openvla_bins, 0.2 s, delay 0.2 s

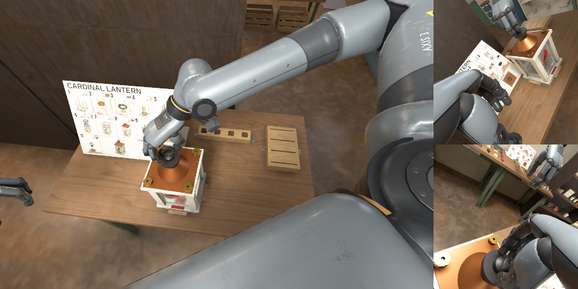R -130 26 537, -1 55 84, -91 34 -23, 24, tips 12 26 123, 25 65 125, 6 68 125, -13 42 58. L -434 138 419, 0 55 84, -60 67 -44, 45, tips 17 -16 123, 26 -77 125, 6 -77 125, -13 -40 66. Base. Head -23 57. Camera 1595, 0 -54 -84

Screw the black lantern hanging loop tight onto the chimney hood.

128 128 127 128 128 128 152 128 128 128 128 128 128 128 129 128 128 128 130 128 128 128 128 128 128 118 128 128 128 128 128 128 128 128 128 128 128 128 128 128 128 128 128
